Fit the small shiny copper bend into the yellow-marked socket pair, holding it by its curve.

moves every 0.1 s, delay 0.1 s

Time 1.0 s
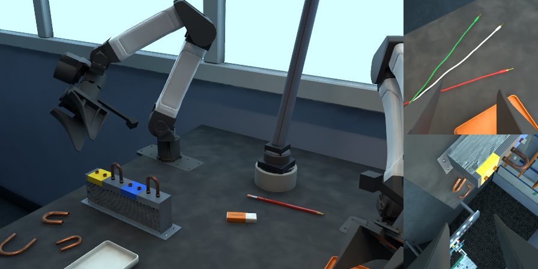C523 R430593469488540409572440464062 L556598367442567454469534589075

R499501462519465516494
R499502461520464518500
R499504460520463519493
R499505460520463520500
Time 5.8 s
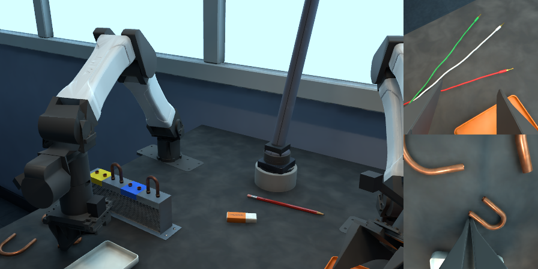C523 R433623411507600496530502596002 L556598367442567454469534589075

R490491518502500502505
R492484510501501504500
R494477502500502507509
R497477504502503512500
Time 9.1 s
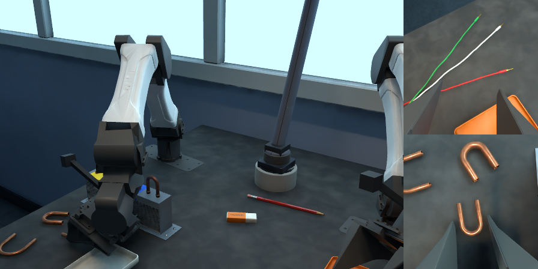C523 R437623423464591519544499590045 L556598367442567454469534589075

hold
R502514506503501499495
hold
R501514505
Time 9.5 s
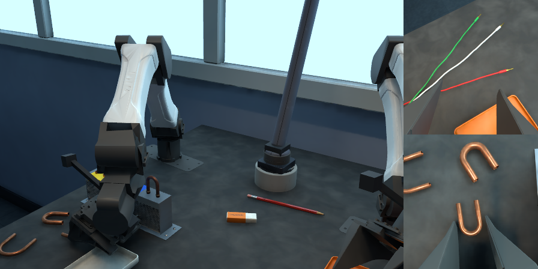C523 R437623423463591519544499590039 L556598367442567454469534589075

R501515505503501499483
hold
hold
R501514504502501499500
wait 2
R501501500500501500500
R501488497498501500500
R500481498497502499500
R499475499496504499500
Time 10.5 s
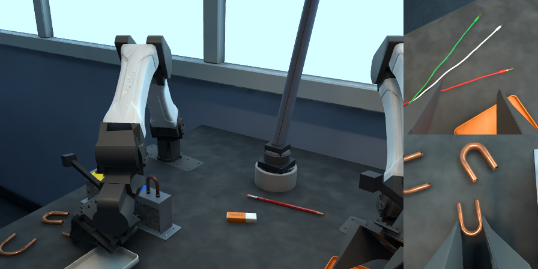C523 R437623423463591519544499590031 L556598367442567454469534589075

R499466499494506499500
R499458498490509500500
R500455502485513500500
R501456506480518501500
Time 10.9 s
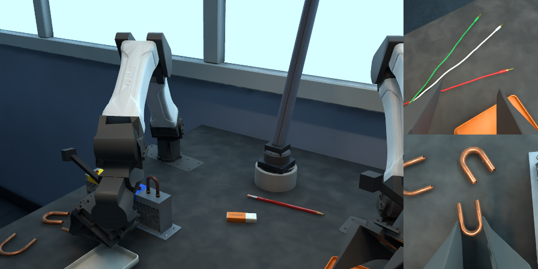C523 R436619423464591519546500589031 L556598367442567454469534589075

R502458509475522500500
R503462512471527500500
R504469516468530499500
R505474516465533498500
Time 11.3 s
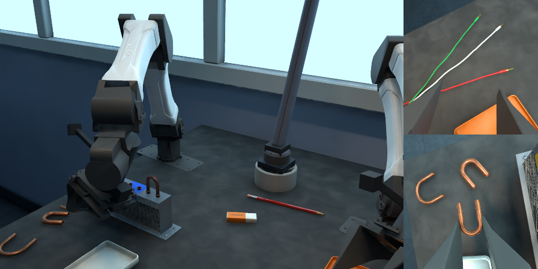C523 R436608425465593507559516579031 L556598367442567454469534589075

R505476516463534497500
R505477515461535497500
R506478515460535496500
R506478514460534495500
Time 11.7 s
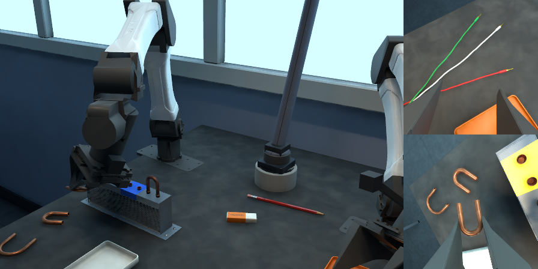C523 R437601432466593491577534554031 L556598367442567454469534589075

R507480514459534494500
R507480514459533492500
R508481513459532491500
R508482513459531490500
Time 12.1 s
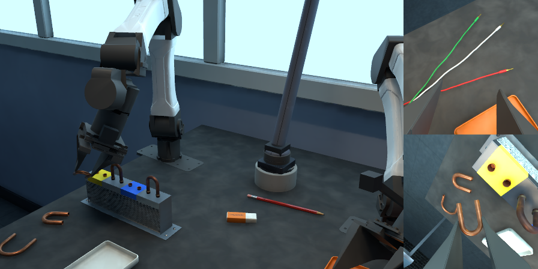C523 R438596438464589472588542520031 L556598367442567454469534589075

R509483512458530489500
R509484511458529488500
R509484511458528488500
R508483511458526487500
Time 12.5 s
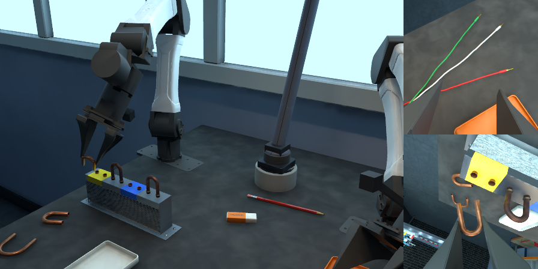C523 R440592444461579453592536484031 L556598367442567454469534589075

R508484510458524487500
R507486510459522487500
R507490509462519488500
R507496508466516489500
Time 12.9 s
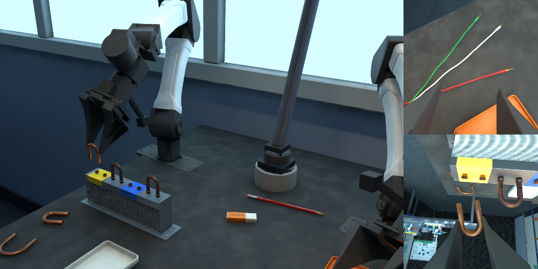C523 R442588449456565438588518457031 L556598367442567454469534589075

R505502506472513491500
R503507504478510493500
R502510502
R501512501489504496500
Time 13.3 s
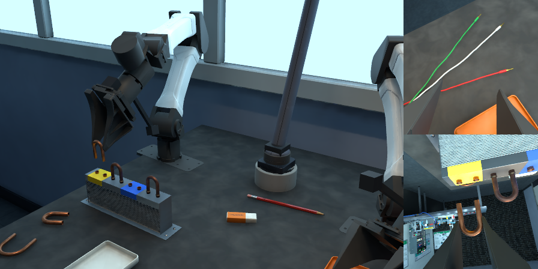C523 R443589452453553430583500444031 L556598367442567454469534589075

R501511500
R501509499495502498500
R500506498
hold
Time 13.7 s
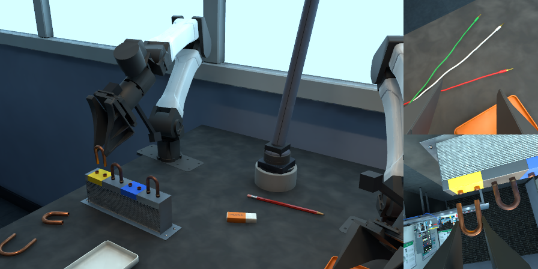C523 R444592453452551428582496442031 L556598367442567454469534589075

hold
hold
R499502499499500501500
R499502499499499503500
R499502498499499504500
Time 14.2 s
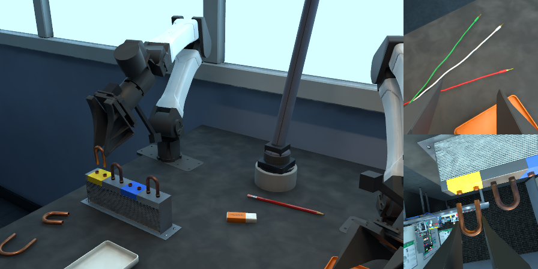C523 R444592453452550428581495442031 L556598367442567454469534589075

R498503496498499505500
R497503495498499507500
R497503493497498507500
R498504493497498507500
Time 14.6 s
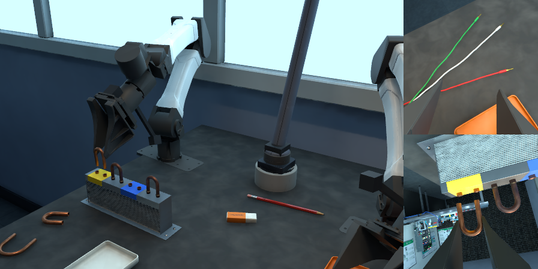C523 R444593452452549427582496443031 L556598367442567454469534589075

R498504494498498507500
R499504495
R499503496
R499502497
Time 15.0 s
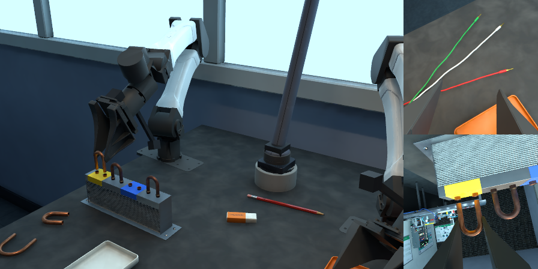C523 R444594451452547426583499445031 L556598367442567454469534589075

hold
hold
R499502499
hold
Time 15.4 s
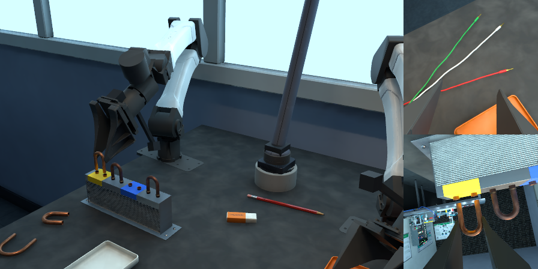C523 R444594451451545425583500445031 L556598367442567454469534589075

hold
R499504501501499502500
R499506502
R499506503502499502500
R500507503
R500505503501499502500
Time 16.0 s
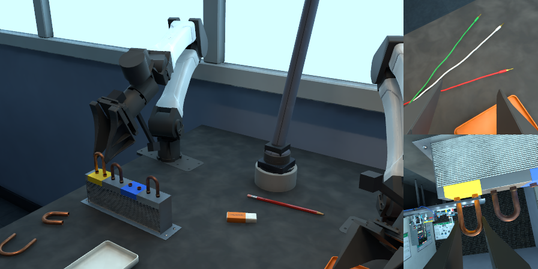C523 R444595451451546426584501445031 L556598367442567454469534589075

hold
hold
hold
hold
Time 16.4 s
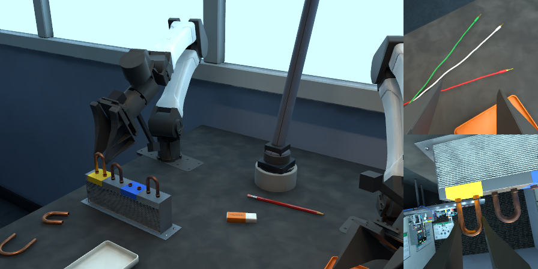C523 R444595451451545426584501446031 L556598367442567454469534589075

R500505501501500501500
R500507500502499500500
R500507499503500500500
R500509500
R501513503505500498500
R503518507507501497500
R504523511509501496500
R505527514511501495500
R506527515511501495500
R506527515511501495500
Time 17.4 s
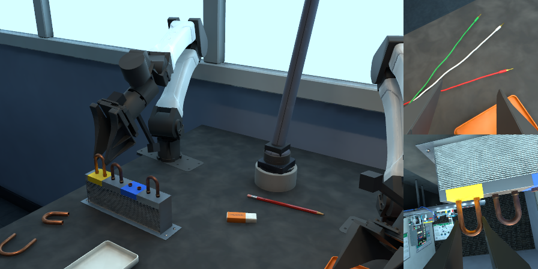C523 R444597451451548427584502445031 L556598367442567454469534589075

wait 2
R509535521515499493500
R512544527519498491500
R516556535524498489500
R520567543529498486500
R523575550532498485500
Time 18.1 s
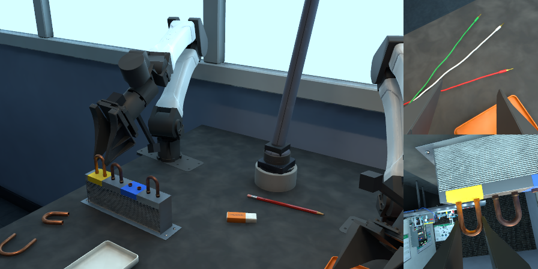C523 R444597451451549427583501445031 L556598367442567454469534589075

R525581555535498484500
R526580556
hold
R525576555
R524574553
R520564543528498488500
R514551532521498491500
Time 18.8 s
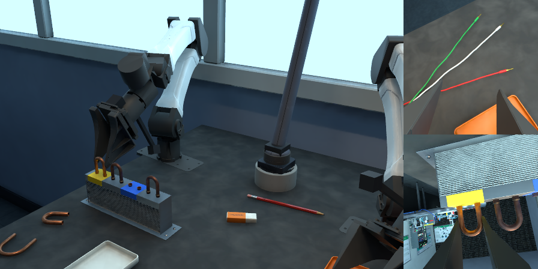C523 R444598451451548427583500445031 L556598367442567454469534589075

R510537521515499493500
R505522512509499496500
R502508504503499499500
R499494496498499501500
R497480490492500504500
R494468486488500506500
R494468485488500506500
R494471487489500505500
R497485493494500503500
R499499499499500501500
R500502500501499500500
R500503500
hold
hold
R500502500501499500511
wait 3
R500502500
R500503500
R500501500
R500497500
R499494500502499500500
R499490499
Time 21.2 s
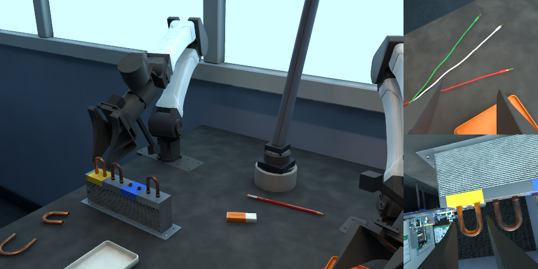C523 R444598451452548427584500445042 L556598367442567454469534589075

R498483499503499499505
R496474497503499499500
R495464496503499499510
R494456495
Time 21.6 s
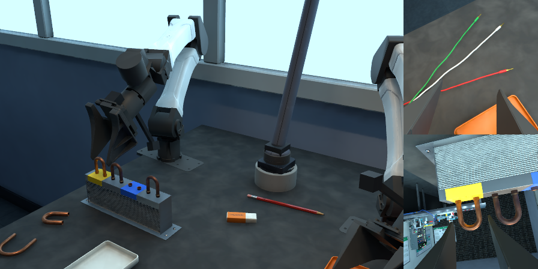C523 R443595451452549427584501445055 L556598367442567454469534589075

R494454495503499500509
R494455496502499500500
R495462497502499500503
R497472498502499500500
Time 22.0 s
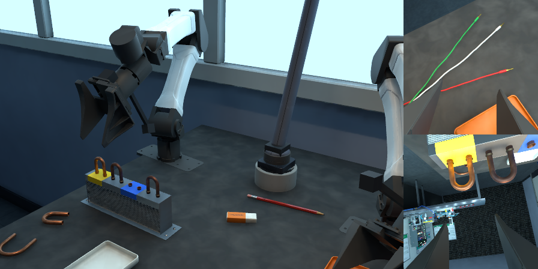C523 R441581448451548427583501445068 L556598367442567454469534589075

R499482499502499500500
R500491500
hold
hold
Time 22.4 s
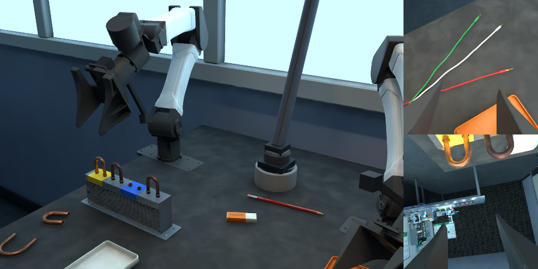C523 R440576447451547427583501445068 L556598367442567454469534589075

hold
hold
hold
hold
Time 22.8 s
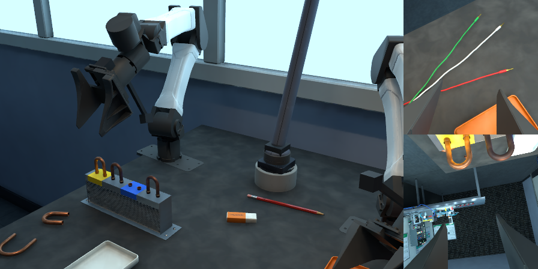C523 R440576447451548427584501445068 L556598367442567454469534589075

hold
hold
hold
hold
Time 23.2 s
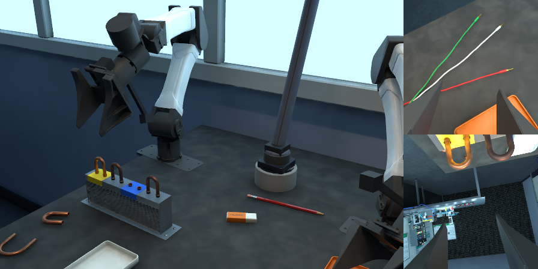C523 R440576447451548427584501445068 L556598367442567454469534589075

done
